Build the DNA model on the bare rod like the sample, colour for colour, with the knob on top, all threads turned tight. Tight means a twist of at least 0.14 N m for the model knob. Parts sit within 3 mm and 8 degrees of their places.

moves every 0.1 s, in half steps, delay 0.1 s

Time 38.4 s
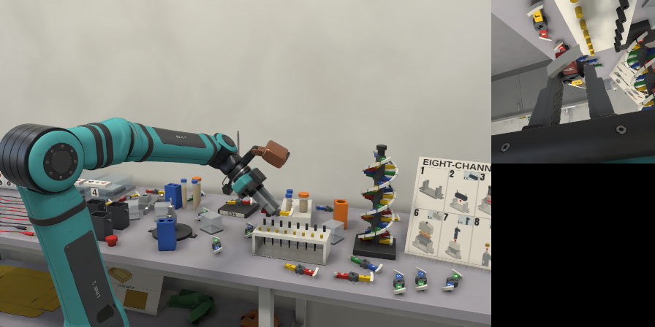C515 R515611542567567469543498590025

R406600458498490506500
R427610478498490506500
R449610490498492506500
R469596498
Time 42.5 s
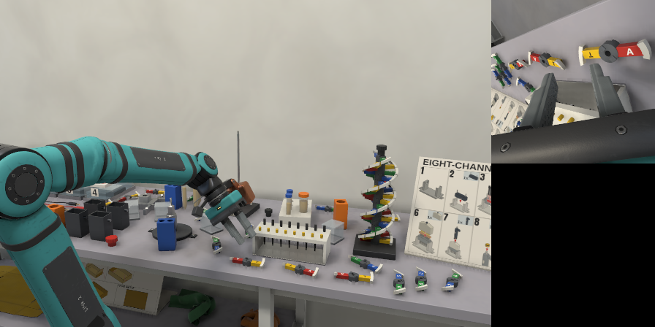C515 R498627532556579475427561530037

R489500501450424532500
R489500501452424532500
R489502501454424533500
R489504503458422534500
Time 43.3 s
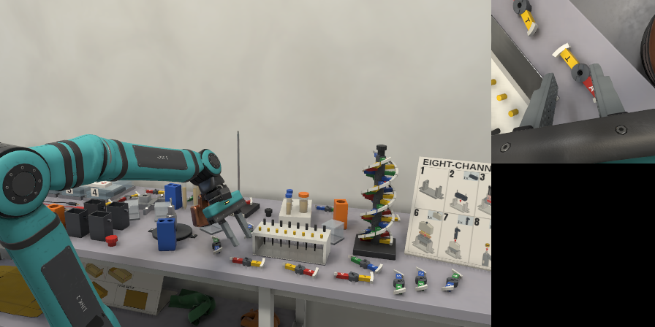C515 R494630534545587479432519429037

R489518516471432521500
R491516516480450513500
R494510513487466509500
R498506508493482504500
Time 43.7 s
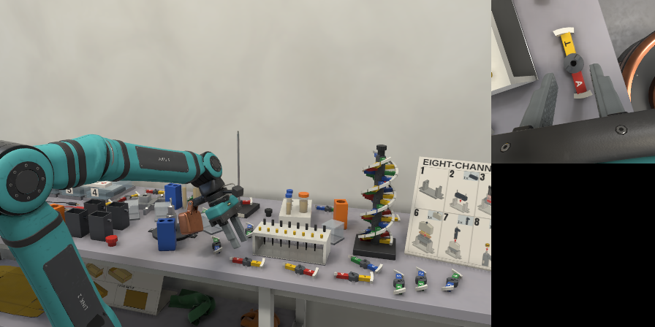C515 R493632536543588481457502410037

hold
hold
hold
R499504498
R499514498
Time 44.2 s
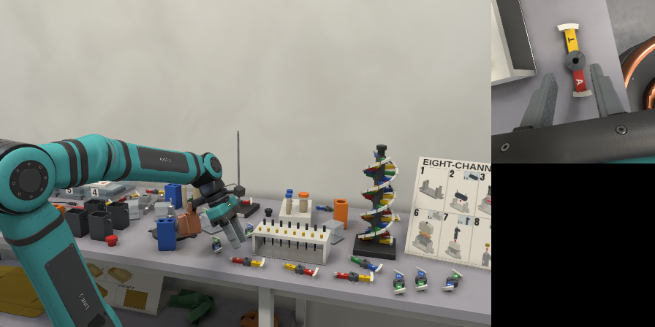C515 R493633537543588482462499407037

R497530497
R497542497
R497548495
R497546495
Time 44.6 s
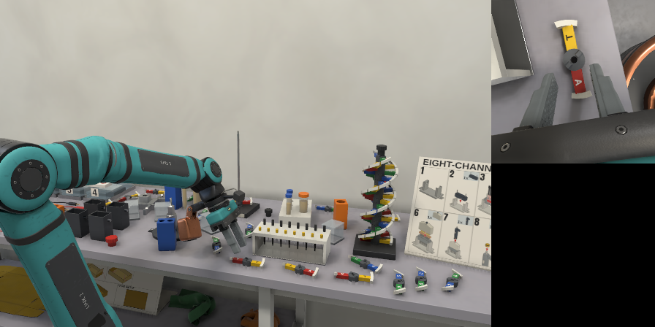C515 R493639537543588482462499407037

R499536498
R499524498
R498510499
hold
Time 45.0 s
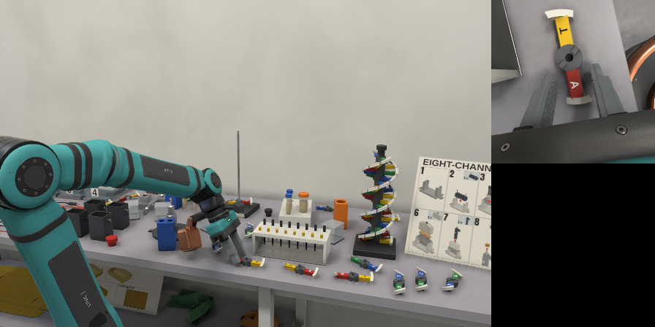C515 R493645536543588482462499407037

hold
hold
R499500498500500500463
hold
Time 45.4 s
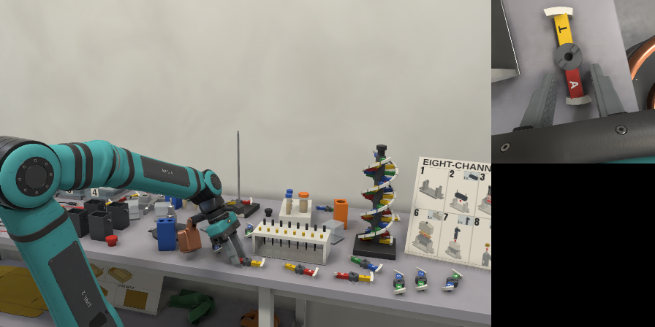C515 R493645536543588482462499407037

hold
hold
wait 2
R498488499
R500474500
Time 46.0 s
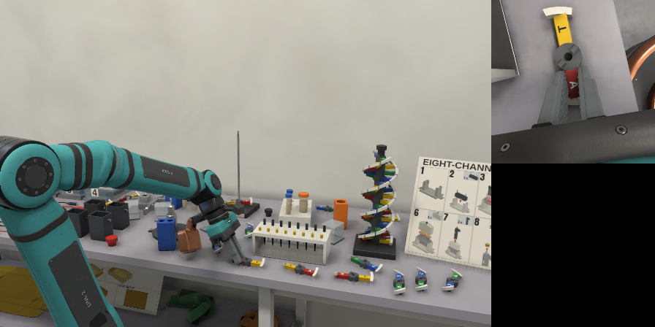C515 R493645536543588482462499407013

R499448502
R500424506502498501500
R500396516502492501500
R500376529502486501500
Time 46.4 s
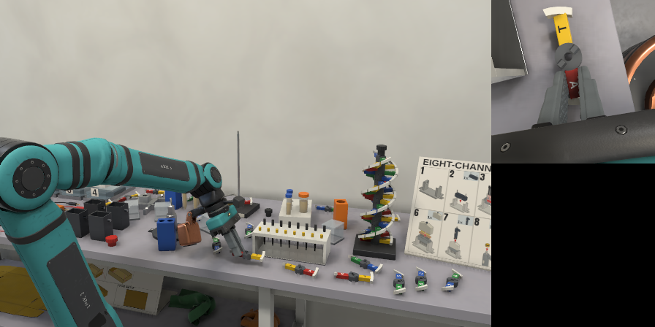C515 R493636537543589482463500407013

R500366552502478499500
R500366575502472499500
R498374597502466499500
R498382613502464499500
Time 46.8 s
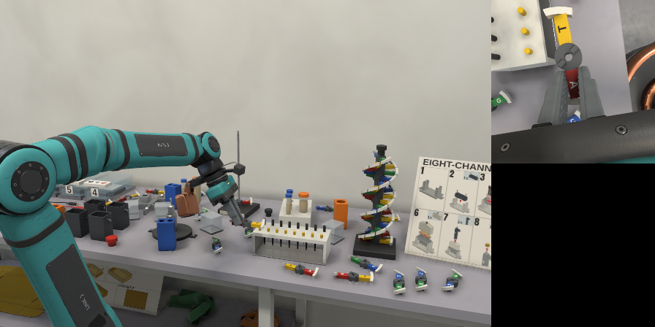C515 R493616545544589488473501404013

R497390626502462499500
R497396634502462499500
R495402640502460499500
R495406642502460499500
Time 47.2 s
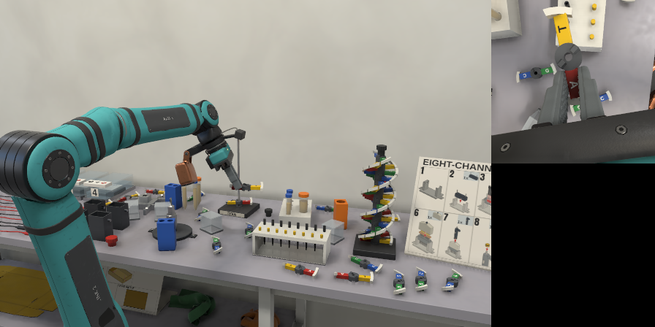C515 R493597566546589499495502400013

R492408643503460497500
R492410643503462497500
R492412645503462497500
R493414647501460496500
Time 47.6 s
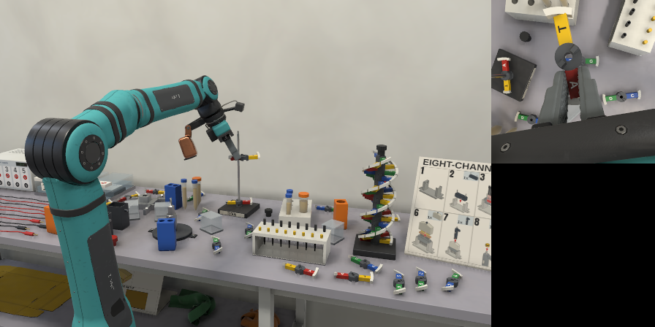C515 R492580590546588511519502402013

R492418649501460496500
R490424649501460498500
R490444642500460500500
R489468630498462499500
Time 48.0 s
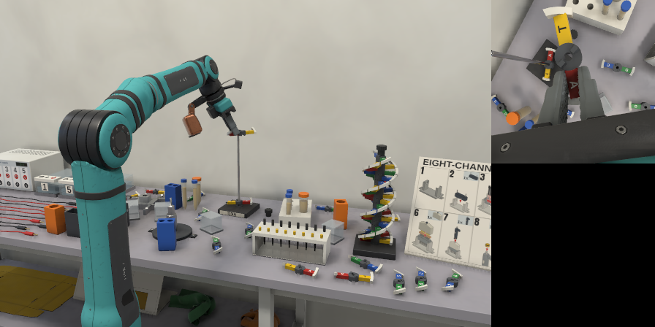C515 R490566616543588521541502409013

R490498605496470499500
R492518576496478501500
R497528541498488501500
R500524516
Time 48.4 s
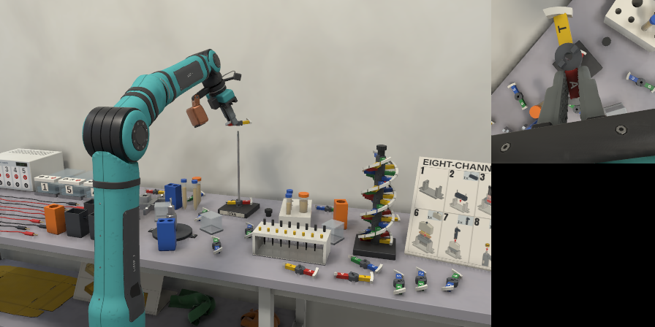C515 R489564637538589527559500419013

R499514502
hold
hold
hold
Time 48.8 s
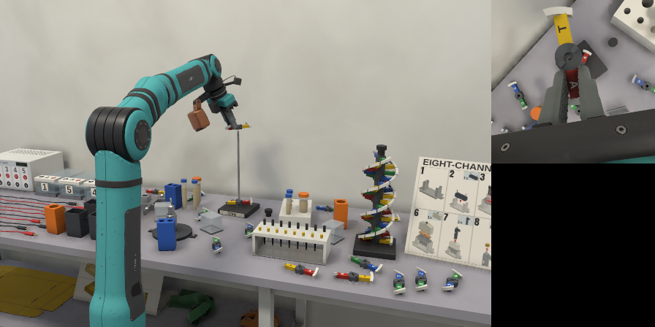C515 R489567639537589527560500420013

R501498496500498500500
hold
hold
R499498498
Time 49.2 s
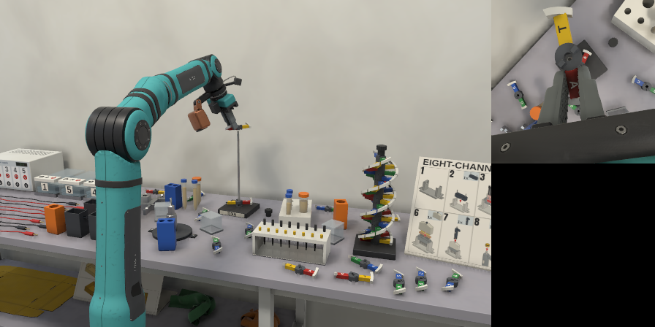C515 R489567639537589528561500420013

R499502498
R497506497
R499510498
R499510498
R501510498
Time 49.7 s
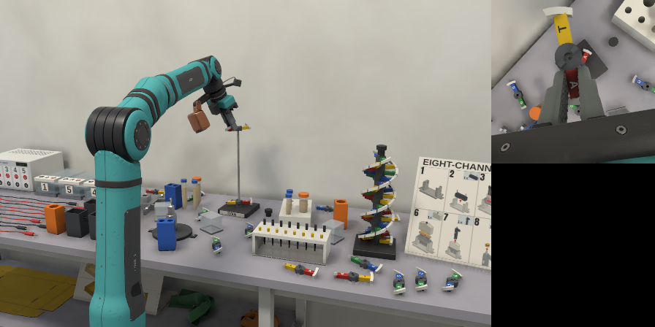C515 R488569639537589528561500420013

R499510498
R499512498
R499512498
R501510496
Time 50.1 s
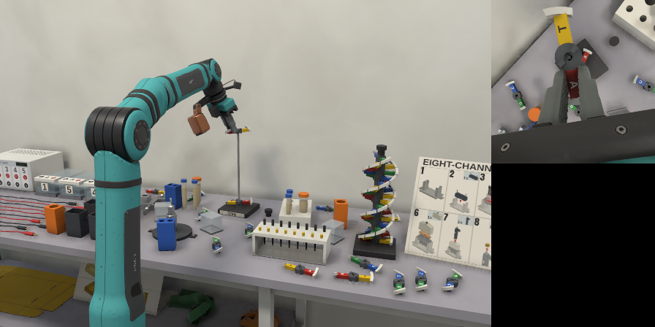C515 R488571639537589528561500420013

R501504496
hold
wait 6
R501502496
R501506496
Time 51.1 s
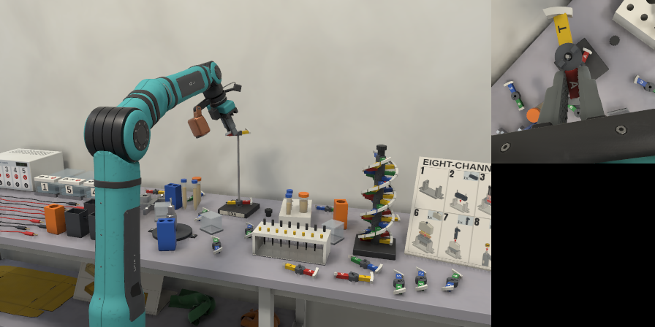C515 R489573639537589528561500420013

R501506496
hold
hold
hold
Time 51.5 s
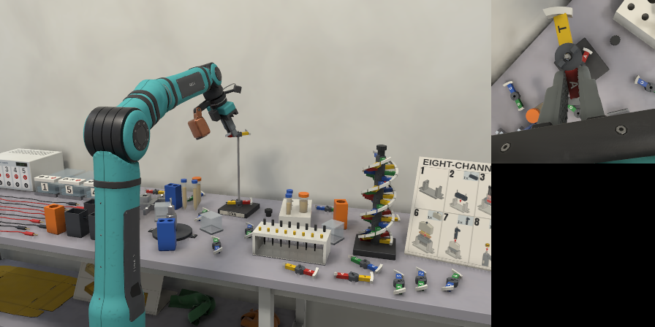C515 R489574639537589528561500421013

R499510496
R499524496
R501550496
R501572496
R501598498
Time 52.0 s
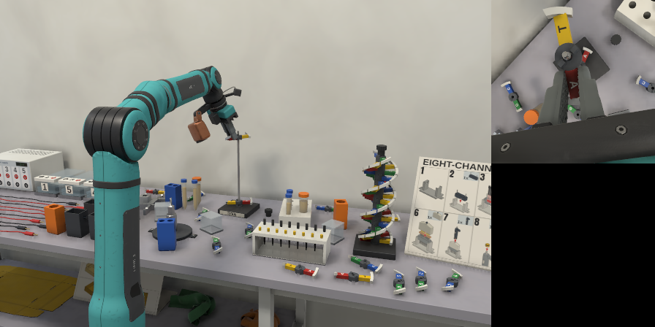C515 R488579639537589528561500421013

R499614496500502500500
R499622496
R499624496
R499624496
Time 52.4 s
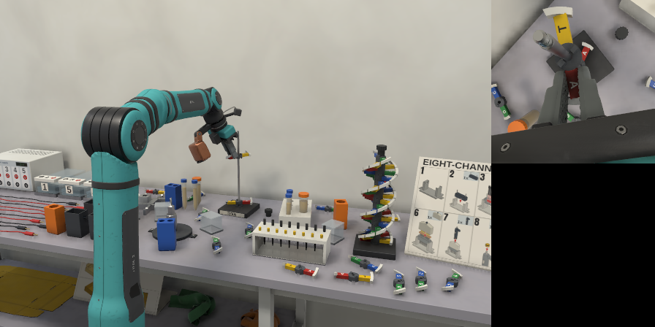C515 R488597639537589528560500420013

R499624496
R499620496499502502500
R499612496
R499596496
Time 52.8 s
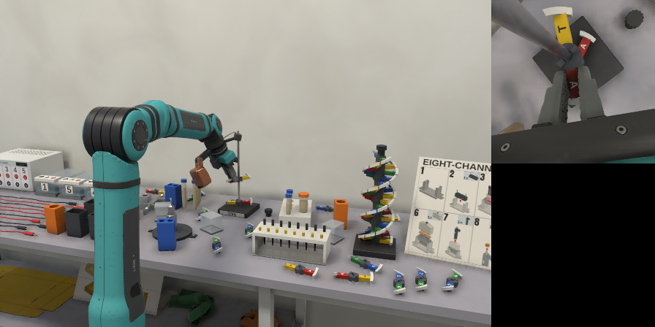C515 R488619639537588528560500420013

R499576496
R499548496
R499526496
hold
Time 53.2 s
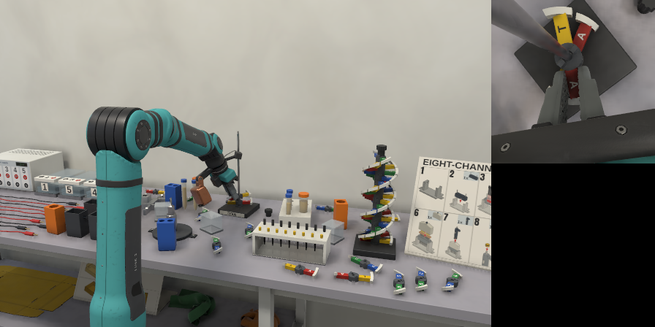C515 R488634639537589528560501420013

R499502496
hold
hold
hold
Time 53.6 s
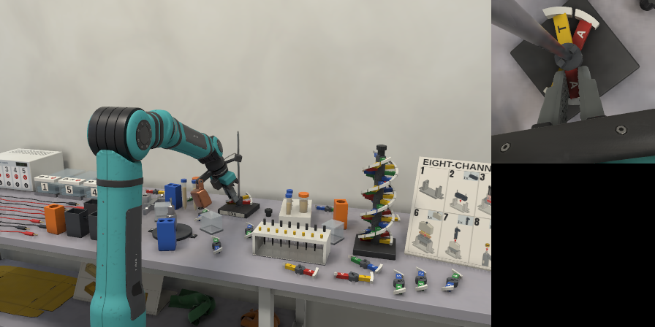C515 R488635639537589528560501420013

R501498498500500500500
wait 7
R501498498500500500513
hold
hold
hold
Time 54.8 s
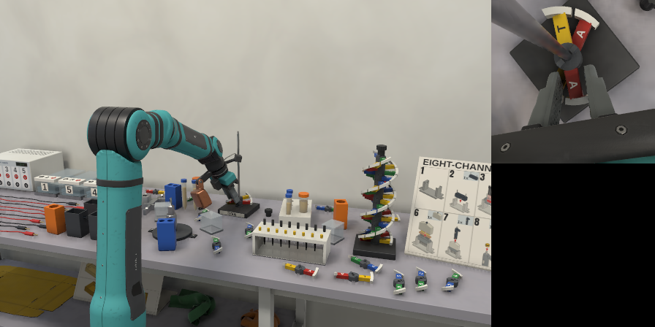C515 R488635639537588528560500420026

R499492498
R499482498498502501500
R499466498
R499440496499502502500
R496422493503504503503
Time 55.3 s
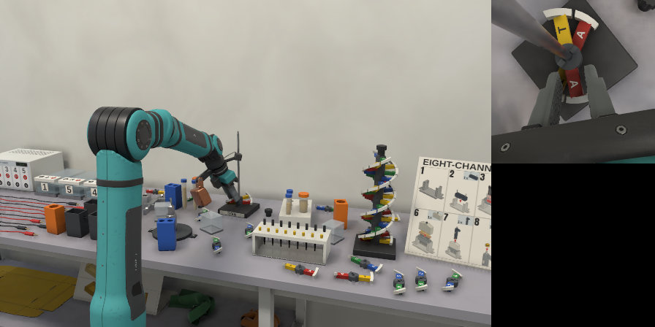C515 R488632639537589527559500419026

R488410482509514506500
R485412471513526514503
R488420453519544522500
R500432438525558530503
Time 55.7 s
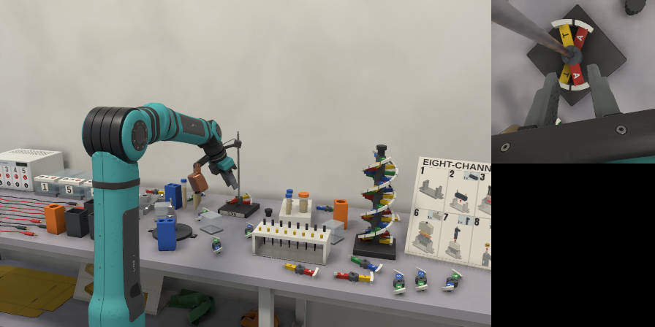C515 R487619636536589528553505416031

R522440425530572535500
R549442420531582538500
R575440417531588538500
R595440418531590538500
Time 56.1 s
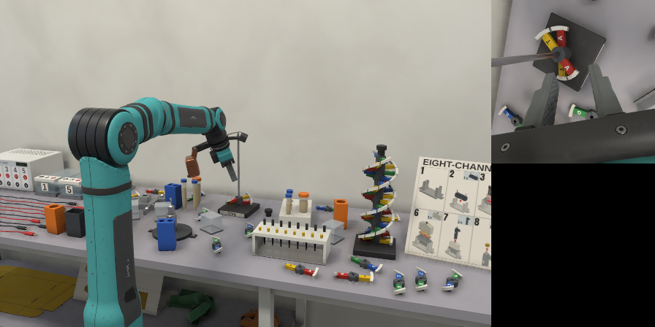C515 R491607623529591530506530405034

R608440417530590535500
R616444416530590535500
R619446414528590533500
R622450411528592533500
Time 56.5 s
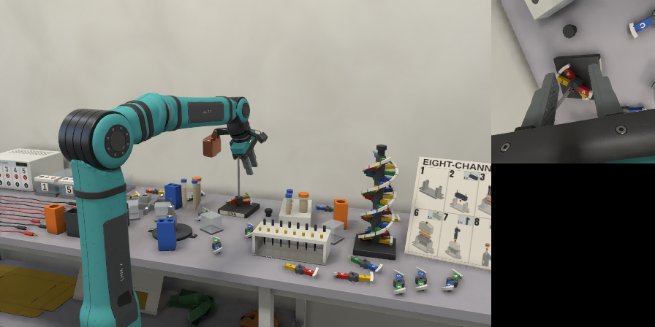C515 R507598611525591532455540420034

R620452408527592530500
R618458408528594528500
R613462404528594526500
R610468401530594527500
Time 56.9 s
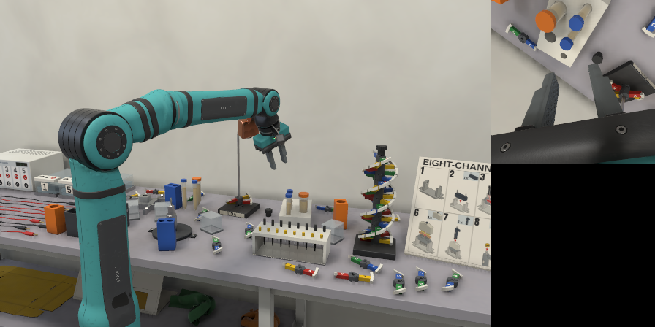C515 R531589593526591533411536472034

R605472398531594525500
R601478395529594524500
R594486393527594522500
R590492392527594522500
